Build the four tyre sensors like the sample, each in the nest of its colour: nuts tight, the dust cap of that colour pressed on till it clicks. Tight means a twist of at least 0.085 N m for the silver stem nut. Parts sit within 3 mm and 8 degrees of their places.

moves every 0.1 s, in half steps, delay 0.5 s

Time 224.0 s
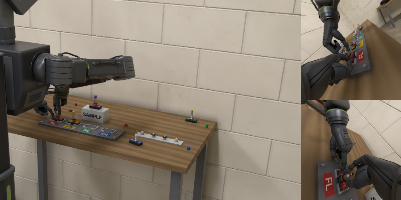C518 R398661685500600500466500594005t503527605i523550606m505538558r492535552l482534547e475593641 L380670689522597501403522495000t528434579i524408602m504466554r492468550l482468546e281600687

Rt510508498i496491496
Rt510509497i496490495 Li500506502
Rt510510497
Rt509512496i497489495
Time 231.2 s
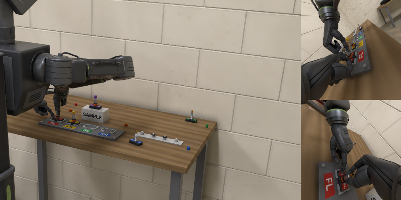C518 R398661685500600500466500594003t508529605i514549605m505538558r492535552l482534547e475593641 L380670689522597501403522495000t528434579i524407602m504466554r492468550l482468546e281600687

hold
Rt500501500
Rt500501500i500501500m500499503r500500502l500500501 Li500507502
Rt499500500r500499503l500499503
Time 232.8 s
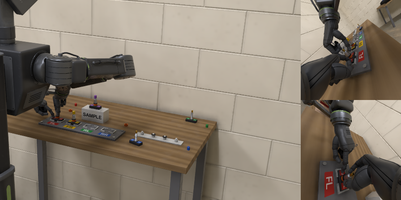C518 R398661685501600500455500589011t513522605i513556605m505537562r492534555l482533550e476590641 L380670689522597501403522495000t528434579i524408602m504466554r492468550l482468546e281600687

Rt500502500i500499500
Rt500506500i500495500
hold
Rt500505500i500495500 Li499507503
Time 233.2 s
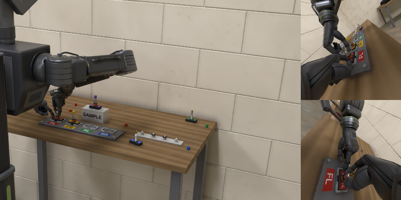C518 R398661685501600500437500577011t513522605i513556605m505537562r492534555l482533550e476586641 L380670689522597501403522495000t528434579i524408602m504466554r492468550l482468546e281600687

Rt500500499i501494500
Ri501494500
Rt500508498i501493498
Rt502519494i503485493m500500497r500500498l500501498 Li500506502
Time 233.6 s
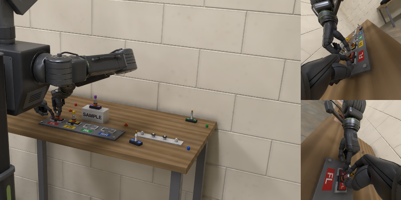C518 R398661685501600500436500576009t513524605i513555605m505537562r492534555l482533550e476586641 L380670689522597501403522495000t528434579i524408602m504466554r492468550l482468546e281600687

Rt503527489i504477488l501500498
R502500496500510500500r500500497l501500498
R500500497500524500500m500500497l501500498e502518499
R500500497500536500500r500500498
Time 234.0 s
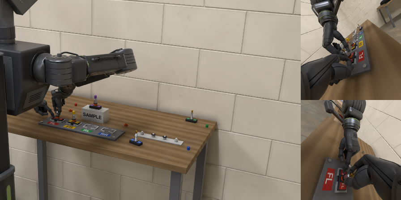C518 R398661685501600500436500577004t513526604i513550606m505537562r492534555l482533550e476586641 L380670689523597501403523495000t528434579i524407602m504466554r492468550l482468546e281599687

R502498499501544502500t504524490i503477488m500500497r499500498l500500498
R502498499501546502500
R502498499501548502500t506524489m500500497r500500498l500500498
R502498499502548499500e484526512
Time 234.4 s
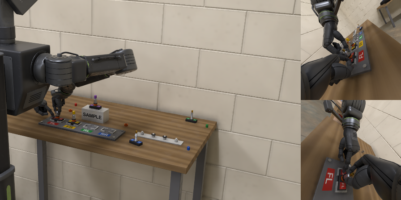C518 R398661685501600500440500580002t512529604i515549605m506537559r492534552l483533547e476587641 L380670689523597501403523495000t528434579i524408602m504466554r492468550l482468546e281599687

R502498499502548499500t509524490m500500498r500501498l500501498
R502500499502548499500
R503500497500546500500m500501498r500501498e475512519
R503498497500546500500t511525489i503478489l500501499e470494526
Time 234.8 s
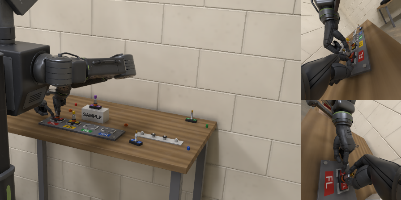C518 R398661685500600500458500591001t510529604i515549605m506537556r491534551l482533545e476591641 L380670689523597501403523495000t528434579i524407602m504466554r492468550l482468546e281600687

R503498497500546500500e464482531 Li500506502
R503498497500548500500e462478533
R502500496500548500500t512525489r499501499e452462539
R502498496500548500500e443436544 Li499506502
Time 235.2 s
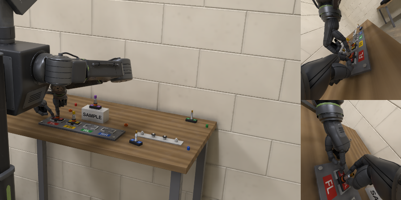C518 R398661685500600500488500599001t509529604i515549605m506537554r492535548l482534543e472597644 L380670689522597501403522495000t528434579i524407602m504466554r492468550l482468546e281599687

R503498497502546499500e432422546 Le505500503
R503498497502536499500e442434534 Li499507502
Rt512523491i504480491 L500504497
Rt506511497i501491497
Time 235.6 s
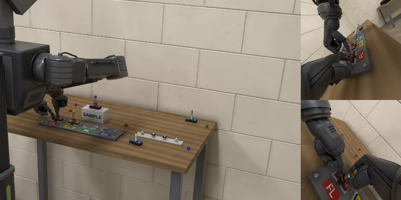C518 R398661685500600500515500599002t509529604i514549605m506538552r492535547l482535543e466593649 L380670690522597501403522495000t528434579i525407602m504466554r492468550l482468546e281600687

R503498497499504498500t500500499i501500500 Li499507502
Rt500499500i500501500
R503500497500502500500t500499500i500501500 Li499507502
Rt500498500i499501499
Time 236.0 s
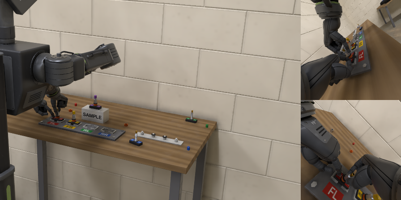C518 R398661685500600501535500594002t509529604i513549605m506538552r491536547l482535543e457583655 L380671690522597501403522495000t528434579i524407602m504466554r492468550l482468546e281599687

R500500497t500497500i500503500 Li500507502
Rt502496500i500505500m500499504r500500503l500499503
Rt503497500i500504500r500499503
Ri499502500m500499507r500498506l501498505 Li500508502
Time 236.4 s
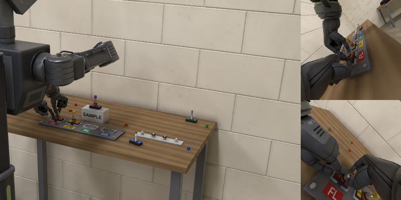C518 R398661685500600500537500593006t509527604i513552606m506538552r491536547l482535543e456582655 L380670689522597501403522495000t528434579i524408602m504466554r492468550l482468546e281599687

Rt502499500m500499506r500500504l500499502
Rm500500503r500500503 Li499507503
Ri500499500m500500502r500500502l500500501
Rm500500502r500500502l501499502
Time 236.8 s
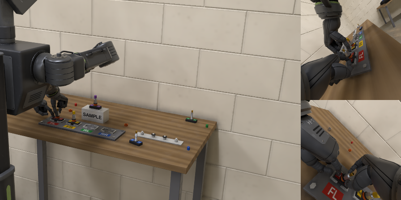C518 R398661685500600500537500593011t510523604i513556605m506537555r491535549l482534545e456582655 L380670689522597501403522495000t528434579i524408602m504466554r492468550l482468546e281599687

hold
Rr500500501l501500501
Rl500500501
R502494499r500499501 L500502497i500508502
R500480497l500500501e496468501 L500492497
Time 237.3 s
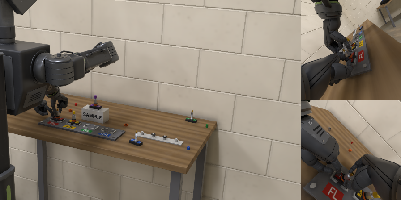C518 R398661685500600500537500593011t512522604i512557605m506536560r491534554l481533547e456582655 L380670689522597501403522495000t528434579i524408602m504466554r492468550l482468546e281599687

R500464497t501496501i500505500e490442501 L499478498
R500450497t501492501i500508500e483422499 L494462500
R504440499e485410492 L489446502i500502501
R518430500t500495500e493398480 L473436508i500495499
R542424503500502500500i500502500e518402463 L459434514i500493498
R575426507e552420444 L446436520e453446464
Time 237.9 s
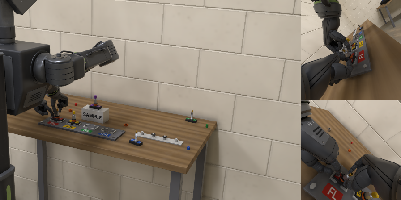C518 R398659685500600500537500593011t512522604i513556605m506536562r491534556l482532550e456581655 L380670689522598501403522495000t528434579i524411603m504466554r492468550l482468546e281599687

R601434510500504500500e579440429 L445444522e448462455
R620446513e598466418 L452456518
R628456513499504498500e600484413 L465462515
R632466515e594494410 L482462510500496503500
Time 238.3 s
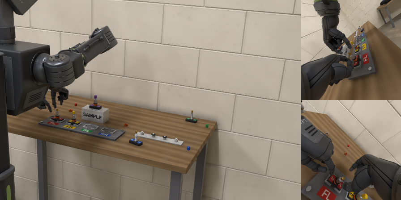C518 R401648686500600501537499593023t513515605i513564605m506536562r491533556l482532550e454563652 L376660691521598501402521495000t528434579i524411603m504466554r492468550l482468546e277591685

R636472517500504500500e587506408 L502452514498490504500
R636478517500504500500e584524408 L526440533498482507500
R638480515e582544408 L549436556497476508500
R639486514500504500500e571546411 L568442578496470511500
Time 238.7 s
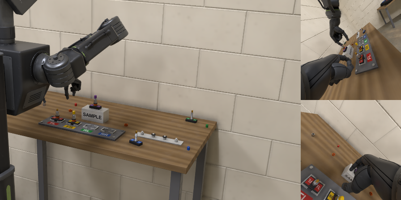C518 R418638688500600500539500592023t513514605i513565605m506536562r491533556l482532550e469555640 L367652695521598501402521495000t528434579i524408602m504466554r492468550l482468546e269586678

R641488515e555538420 L580452592496468511500
R638492515502504499500e546542428 L587466600498468510500
R638492515e535540440 L589476603498466510500
R638496515502504499500 L591484604498466510500
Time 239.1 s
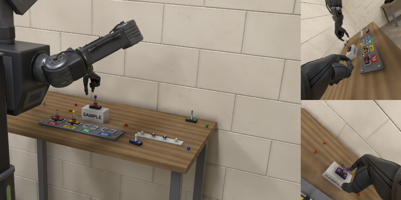C518 R438634691500600500540500592023t513514605i513565605m506536562r491533556l482532550e480556628 L368645698519598501402519488000t528434579i524408602m504466554r492468550l482468546e268584677

R639498514502504499500 L590490607498466510500
R638502515502504499500 L592494608498466510500
R635504515502504499500 L589498605499468508500e631494537
R627508514 L585500601499468508500
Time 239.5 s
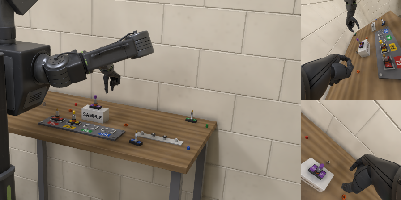C518 R464632695500600500542500591023t513514605i513565605m506536562r491533556l482532550e493565612 L383637716511599501406511469000t528434579i524408602m504466554r492468550l482468546e286577691

R611512512502504499500 L575502589499472508500
R584514509 L558500569501478507500
R555514505 L539500548501484504500
R525510502e501516507 L519500525
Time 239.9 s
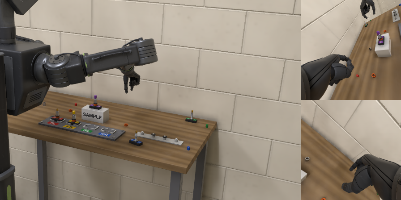C518 R484633698500600500544500590023t513514605i513565605m506536562r491533556l482532550e495568606 L396636732506600500412505453000t528434579i524408602m504466554r492468550l482468546e300575698

Re501514507
L500500503
R499498498
hold
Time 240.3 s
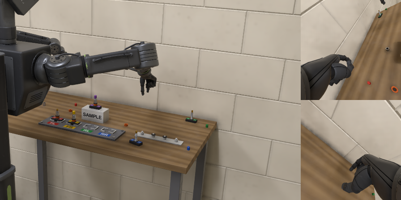C518 R502635700499600500545500589023t513514605i513565605m506536562r491533556l482532550e496572605 L408636746500600499419500441000t528434579i524408602m504466554r492468550l482468546e320575702

hold
hold
hold
R496498498 L496498498
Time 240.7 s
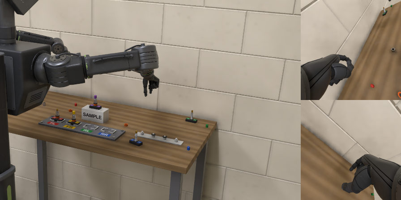C518 R504636700500600500545500589023t513514605i513565605m506536562r491533556l482532550e496574605 L409636749500600499421500439000t528434579i524408602m504466554r492468550l482468546e325576702

R492496499 L493498498
hold
L494500500
hold
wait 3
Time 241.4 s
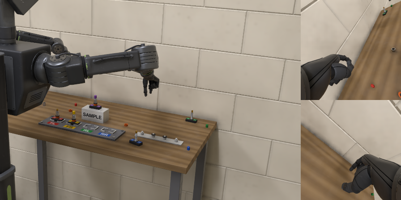C518 R504636701500600501545500589023t513514605i513565605m506536562r491533556l482532550e496574606 L409636749500600500421500439000t528434579i524408602m504466554r492468550l482468546e324576702

Lt499506507m500501504
Lt497524520i498501501m500500518r500500501
Lt492554526i497504502m500478544r500499503l500500501
Lt490561519i496502502m501450546r500499504l501499503
Lt489553506i497503502
Lt491529498i499501501m501467509r500498503l501499503
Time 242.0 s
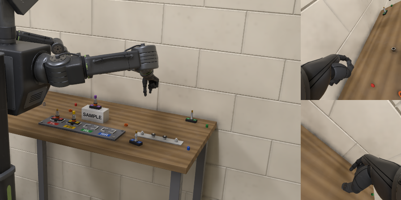C518 R504636701500600501545500589023t513514605i513565605m506536562r491533556l482532550e496574606 L409636749500600500421500439000t528435581i524408602m504467554r492468550l482468546e324576702

Lt495515496i500501500m500484499
Lm500490500r500499501
Lt499504499m500494500r500500501
Rt500498500i500502501m499501502
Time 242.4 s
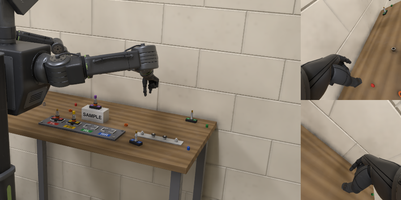C518 R504636701500600501545500589023t513514605i513565605m506536562r491533556l482532550e496574606 L409636749500600500421500439064t518495607i520410604m505428605r492468553l482468548e324576702

Rt500492501i502509501m499502513
Rt500484501i504515501m498516532
Rt500479499i505518499m500542539
Rt500483497i505516497m501549528
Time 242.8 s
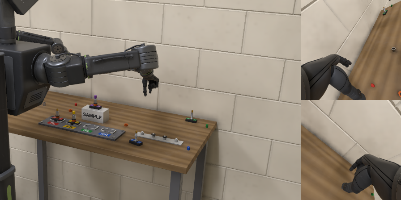C518 R504636701500600501545500589023t513514605i513565605m506536562r491533556l482532550e496574606 L409636749500600500421500439081t513510603i520414605m505411605r492466555l482467550e324576702

Rm502535511
Ri502505499m501519501
hold
Rt500499500m500504500
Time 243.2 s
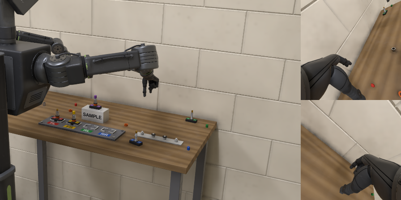C518 R504636701500600501545500589044t513503606i515577607m504543586r491533556l482532550e496574606 L409636749500600500421500439081t513511603i520414605m505410605r492466556l482467550e324576702

hold
Rt500510501i500493501m500496500 L497502497t500492501i500502500m500504500
Rt500516501i500487501m500490500 L497516497t500486501i500508500m500509500
Rt500513501i500486501m500488500 L497536497t500485501i500509500m500512500
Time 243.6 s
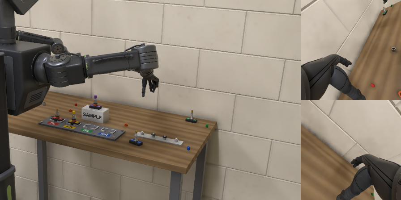C518 R504636701500600501545500589081t513490603i519590604m505587605r491533556l482532550e496574606 L409636749500600500421500439081t513511603i520414605m505410605r492466556l482467550e324576702

Rt500512500i500488500m500488500 L497564497t500488500m500512500
Rt500512500i500488500m500488500 L497586497t500487500i500507499m500512500e517538501
Rt500505500i500490500m500488500 L499596498t500486500i500509499m500512500e524544503
Rt500504500i500495500m500495500 L499592498t500488500i500510500m500512500e523546499
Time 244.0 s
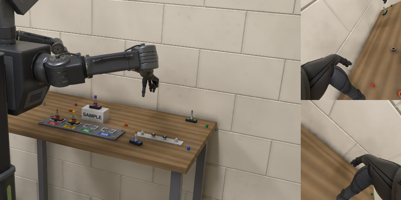C518 R504636701500600501545500589074t513498604i519582605m505585605r491533556l482532550e496574606 L409637749500600500421500439075t513504604i520418607m505414605r492466556l482467550e324577702

Rt500503500i500498500m500495500 L497574497t500496500i500512500m500512500
Rt500505500i500498500m500498500 L496550498503500500500t500497500i500505500m500505500
Rt500499500i500499500m500499500 L497528497t500498500i500505500m500504500
Rt500502500i500498500m500498500 Lm500502499
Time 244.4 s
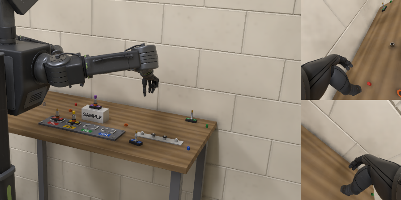C518 R504636701500600501545500589047t513510604i519568605m505572605r491533556l482532550e496574606 L409647749500600499421500439049t513490605i520427606m505428605r492466556l482467550e325581703

Rt500499500i501500500m500499500 Lt500501500i500501500m500501500
Rt500501500 Lt500498500i500502500m500502500
Ri500501500 Lt500499500m500500501
Lt500499500m500501500
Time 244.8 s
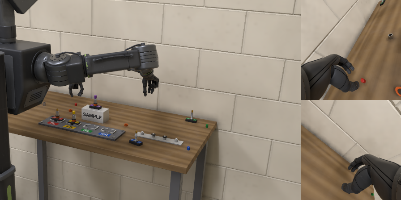C518 R504636701500600501545500589038t513514605i519564605m505566605r491533556l482532550e496573606 L409659749500600500421500439030t513482605i520438605m505440606r492466556l482467550e328587702

Lm500499500
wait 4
Lm500501500
hold
hold
L496514495
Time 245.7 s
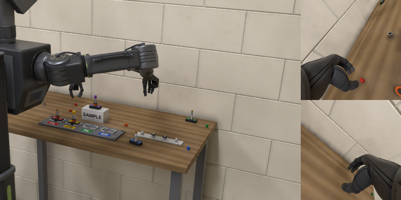C518 R504636701500600501545500589038t513514605i520564605m505565605r491533556l482532550e496573606 L409660749500600500421500439026t513480605i520442606m505441606r492466556l482467550e329588702

L496530493
L496542493
L498544494
L497540497
L497534497
L497520497
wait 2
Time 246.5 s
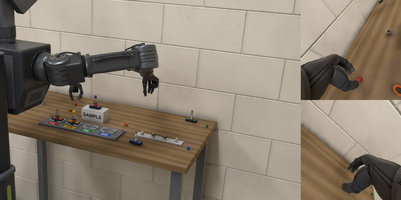C518 R504636701500600501545500589038t513514605i520564605m505565605r491533556l482532550e496573606 L409665748500600500421500439025t513480605i520442606m505442606r492466556l482467550e329591702

Lt500497500i500503500m500503500
Lt500495500i500506500m500506500
Lt500495500
Lt500495500i500506500m500506500
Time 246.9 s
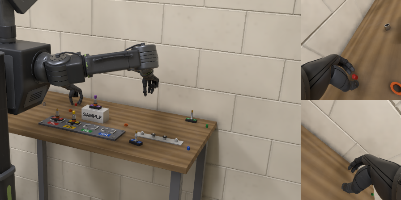C518 R504636701500600500545500589038t513514605i520564605m505565605r491533556l482532550e496573606 L409671748500600500421500439025t513480605i520442606m505442606r492466556l482467550e330594702

Lt500495500i500506500m500506500
Lt500495500i500506500m500506500
Lt500495500i500506500m500506500
Lt500500499m500506500
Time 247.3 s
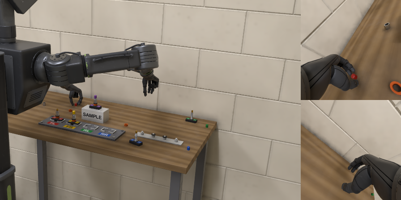C518 R504636701500600501545500589038t513514605i520564605m505565605r491533556l482532550e496573606 L409671748500600500421500439017t513476605i520446606m505447606r492466556l482467550e330594702

Lt500495498i500503498m500502498r500500499
Lt501490497i499504498m500503497r500500498l500500498
L497498497m500501498r500500497
L497486497m500503499
